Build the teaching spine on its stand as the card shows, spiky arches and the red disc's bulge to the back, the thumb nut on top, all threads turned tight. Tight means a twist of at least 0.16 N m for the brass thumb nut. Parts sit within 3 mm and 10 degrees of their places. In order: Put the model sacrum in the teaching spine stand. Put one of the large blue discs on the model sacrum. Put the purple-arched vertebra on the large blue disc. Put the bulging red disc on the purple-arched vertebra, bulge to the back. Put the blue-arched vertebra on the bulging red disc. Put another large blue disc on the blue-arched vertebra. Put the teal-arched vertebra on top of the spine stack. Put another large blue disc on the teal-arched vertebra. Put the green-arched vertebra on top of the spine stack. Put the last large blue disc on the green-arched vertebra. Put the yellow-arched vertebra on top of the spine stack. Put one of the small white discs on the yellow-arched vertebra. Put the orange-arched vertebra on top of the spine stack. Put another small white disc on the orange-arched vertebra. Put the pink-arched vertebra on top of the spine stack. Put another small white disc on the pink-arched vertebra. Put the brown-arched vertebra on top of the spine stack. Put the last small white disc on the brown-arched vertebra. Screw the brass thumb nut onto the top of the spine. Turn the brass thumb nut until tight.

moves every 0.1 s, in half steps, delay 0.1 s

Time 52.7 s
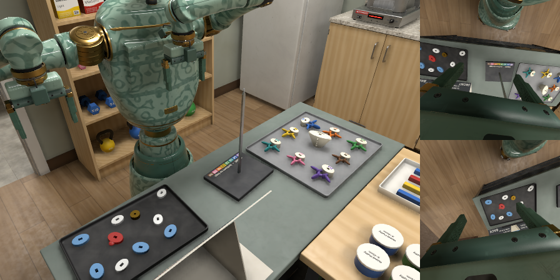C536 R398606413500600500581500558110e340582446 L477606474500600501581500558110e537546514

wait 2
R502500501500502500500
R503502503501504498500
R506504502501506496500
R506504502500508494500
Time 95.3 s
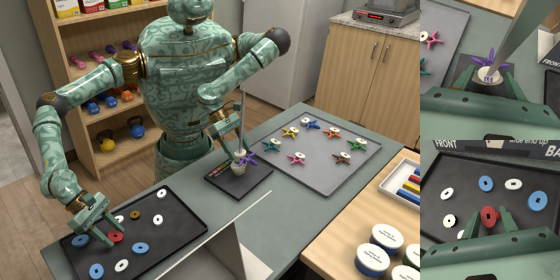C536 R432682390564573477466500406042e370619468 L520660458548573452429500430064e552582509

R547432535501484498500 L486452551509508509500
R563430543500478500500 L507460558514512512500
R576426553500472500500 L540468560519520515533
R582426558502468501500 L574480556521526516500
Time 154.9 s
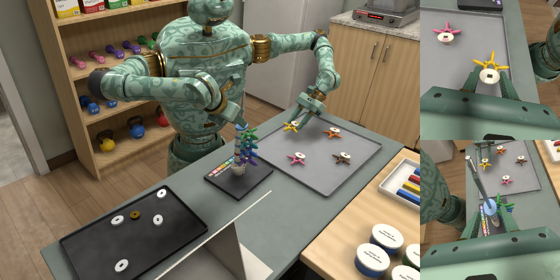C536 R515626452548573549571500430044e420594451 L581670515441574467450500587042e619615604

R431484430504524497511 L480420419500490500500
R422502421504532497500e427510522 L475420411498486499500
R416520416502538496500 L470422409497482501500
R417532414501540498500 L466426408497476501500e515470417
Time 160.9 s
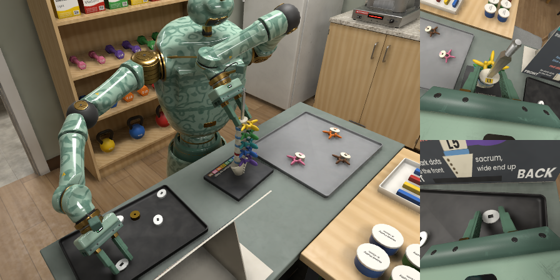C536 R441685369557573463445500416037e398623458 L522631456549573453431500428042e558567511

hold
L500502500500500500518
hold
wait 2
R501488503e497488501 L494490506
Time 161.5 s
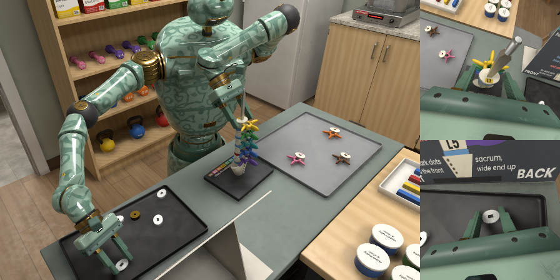C536 R441685369557573463445500416037e397623458 L522631456550573453431500428060e558567511

R504472505e491476504 L485478515
R511452513499502497500 L475464525499502502500
R523438524 L468458533501504503500
R541430538499504497500 L467462536504510505500
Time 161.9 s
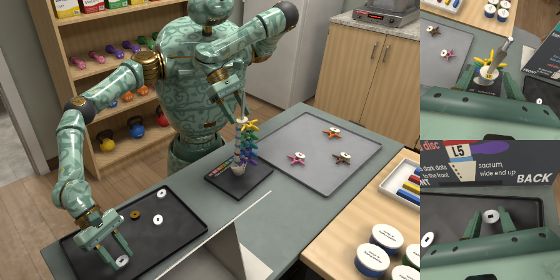C536 R443678370557572462444500417037e393617460 L519626459548573452430500428060e556563513

R559426550499504497500 L465472540508520507500
R569426561499504497500 L474490540513532509500
R574426565500506496500 L485508540517542511500
R577424567500506496500 L503524536517550511500
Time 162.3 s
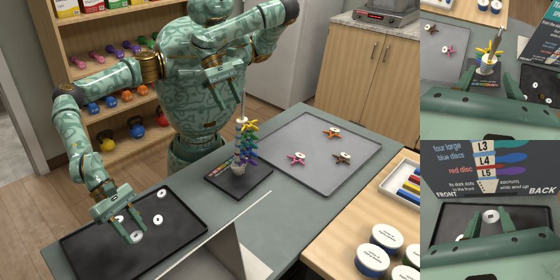C536 R455663381557571459441499419037e386609466 L512622467536579450419500442060e562562516

R580420566499506497500 L523532533518554510500
R578420565501506498500 L547536530518556505500
R579420564501506498500e512460495 L565540526514556503500
R577420563501506498500e518456492 L583544523512556502500
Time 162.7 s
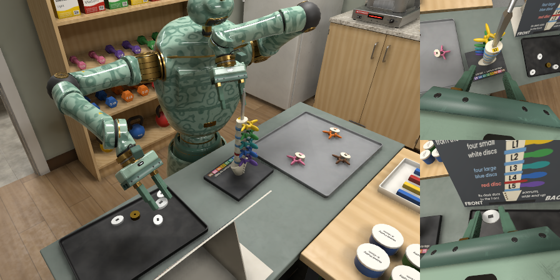C536 R471647395556570455437500422037e385602467 L519629474511587451402500478060e586571519

R576418562500508500500e525450491 L596544520509554500500
R575418563500508500500 L603544520505552498500
R576418566501506498500 L608544520504548497500
R575422568503506499500 L610542519503544499500e588564610
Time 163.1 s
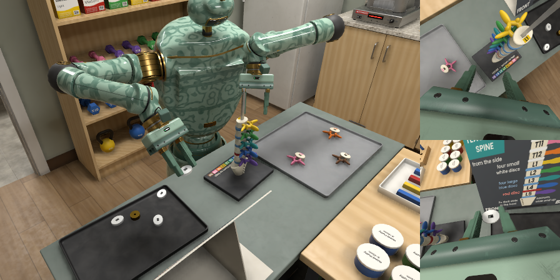C536 R486630408553570452433500426037e392591465 L539638478492589456402500517060e611585537

R574424570502506501500 L611540522500540500500e572558619
R574426572 L611540526497536501500
R574430577502502501500 L611540531496532500500
R574434581e568432505 L608538536495528502500
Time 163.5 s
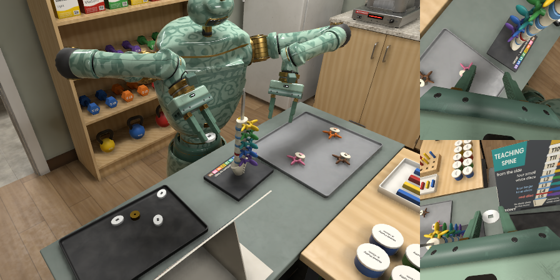C536 R502614423551570450430500428037e404579463 L562647482479589459410499544060e623598562

R572438585502500501500 L607536542494526503500
R571442587501498503500 L606534548492522502500
R568448585503496504500 L601534553491518504500
R561456576504496502500 L598534558493514505500
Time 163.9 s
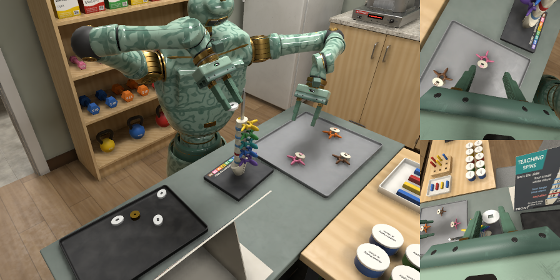C536 R517602440550572451430499428037e419566465 L585655491469585458420500559060e625609586

R550466566504496502500 L598532562492510507500
R532478545 L594530565492508507500
R515488522 L592528570490506506500
L586526572489502508500
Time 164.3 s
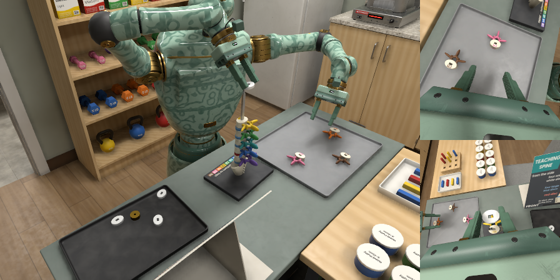C536 R526596452550573453432500427037e427560468 L605661504461580455424500565060e620615603

Re498500499 L583526570491500509500e474520552
L574522565492498507500
L562518554493498505500
L541512538
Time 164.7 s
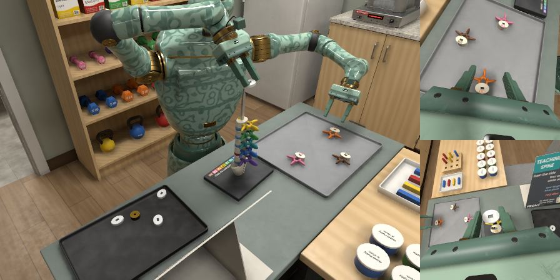C536 R527596452550573454432500427037e427560468 L623666518457574448423500564060e615618613

L518504517499500502500
hold
hold
hold
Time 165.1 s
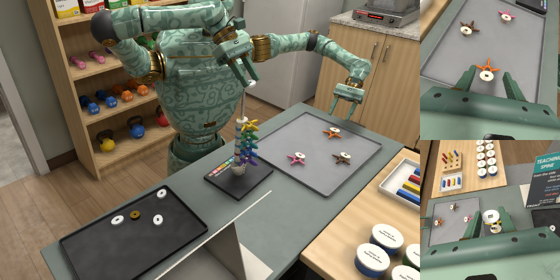C536 R527596452550573453432500427037e427560468 L626668522456573448423500564060e615618613

hold
R492504511
R485510519e489512492
R480510523e487514491
R483510523500498500500
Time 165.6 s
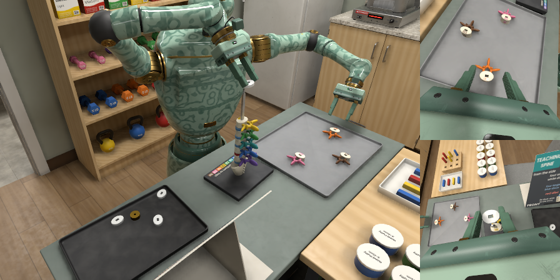C536 R525597455550573453432500427037e425562467 L626668522456573448423500564060e615618613

R490510515
R496510507
R501512503
R502512501
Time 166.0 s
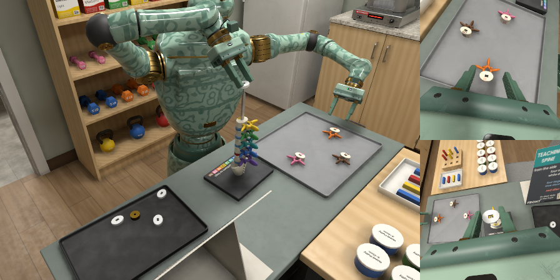C536 R523599457550573454432500426037e424563466 L626667522456573448423500564060e615618613

R500512500
R499510502
R499506502
hold
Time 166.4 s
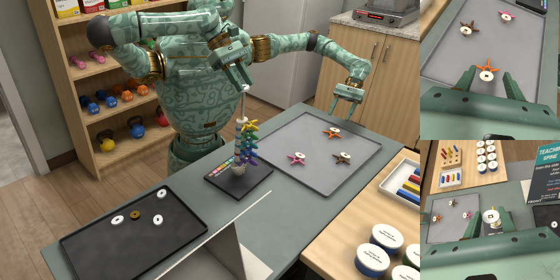C536 R523602457550573454432500426037e424564466 L626668522456573448423500564060e615618613

hold
hold
R500508500 L496516498500498500500
R500522500 L494534494
R498542499 L492544493500498500500
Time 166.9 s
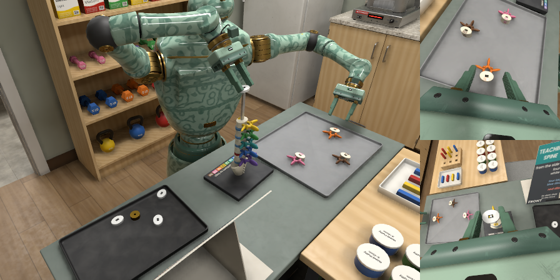C536 R523603457550573454432500426037e425564465 L626670521456573448423500563060e615618613

R498558499 L495546493500496500500
R499574502 L494544494
R499580502 L496540495
R499570502e512518486 L499530497
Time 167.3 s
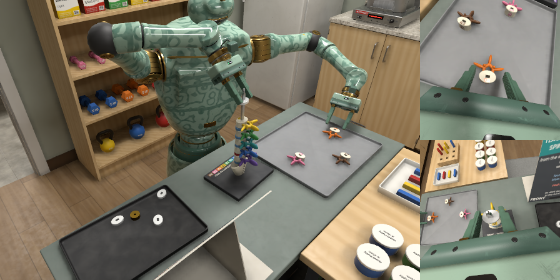C536 R523617457550573454432500426037e426570461 L625680520457573447422499562060e616618610

R499556502e513516489 L500522500
R499536502 L497512501
R500522500 L497506501
R500510500
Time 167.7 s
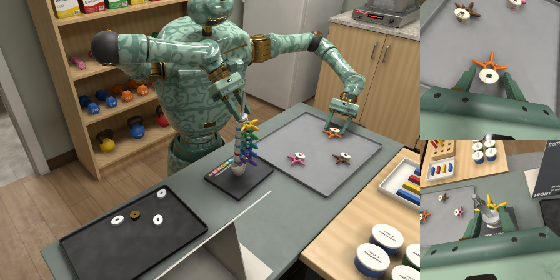C536 R523627457551573454433500426037e428572459 L624684519457573447422499562060e617618609

L500500500
L500500500500500500474
L500500500
R497508501
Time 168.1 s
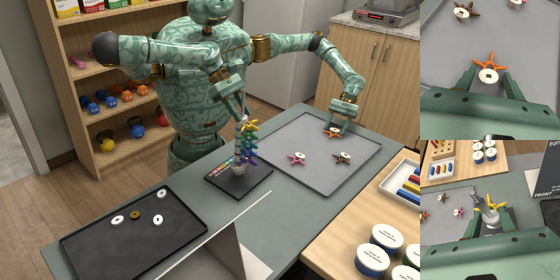C536 R523627457551572453433500426037e428572459 L624684519457573447422499562041e617618609

hold
hold
R500508500
L500500500500500500490
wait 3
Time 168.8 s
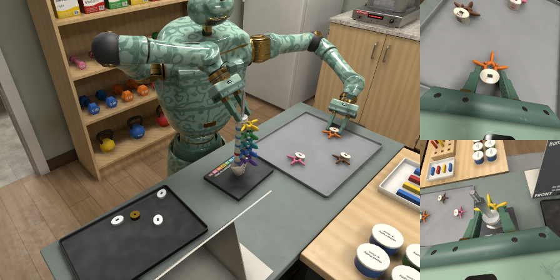C536 R523627457551572453433500426037e428572459 L624684519457573447422499562040e617618609

hold
R498508499502502501518
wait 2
R500500500
R494490506 L499490497
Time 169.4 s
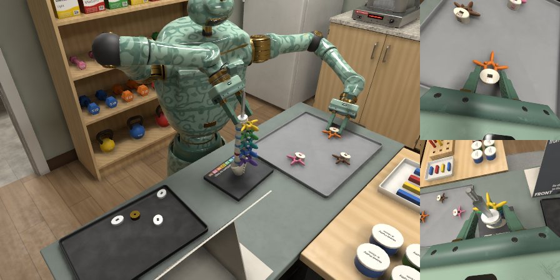C536 R523628457550573453432500427055e428573458 L624684519457573447422499562040e617618609

R485476515 L497472496501498498500
R475462521502498501500 L489454487
R465452522502496501500 L475442475501494498500
R455452512502492501500 L460438456501490498500
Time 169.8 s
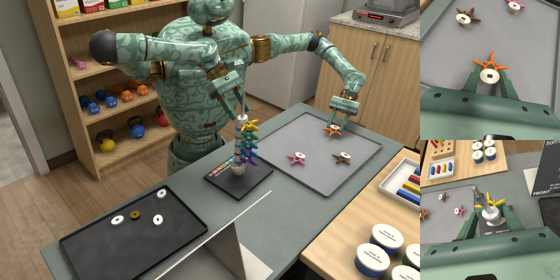C536 R519623460551573454433500426055e422570461 L623677517459574447421500561040e616617611

R442458494501486503500 L445436438502488496500
R429474471503478504500 L433436427504484497500
R421494448504472505500 L426434423503480499500
R415514434504468505500e391576520 L424432422500476500500
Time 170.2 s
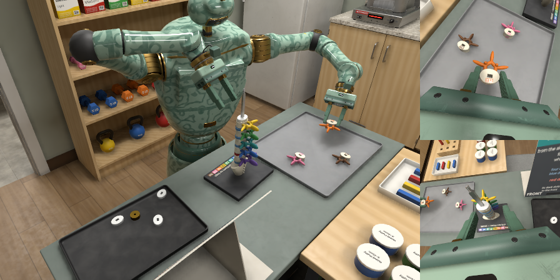C536 R507616457554575462442500418055e402578464 L611664504466576445415500553040e619615605

R417532427503466506500e407574524 L426432423500474500500
R421546427501466507500 L425430425500472500500
R425558429501468507500 L424428427500470500500e524462415
R428568431502470505500 L425428429499468502500e517450402
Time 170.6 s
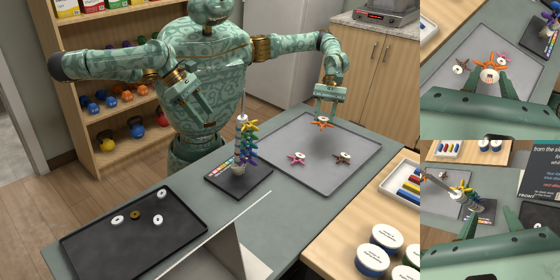C536 R490623442558578477464500407055e386593469 L595650488477577440407500536040e624610590

R431576435500472504500 L424426431499464502500e510438394
R434582437500474504500 L422424435499462502500e496430382
R435584440498474504500 L421422436497460501500e480424373
R438584443499474502500 L421422441497458501500e461412374
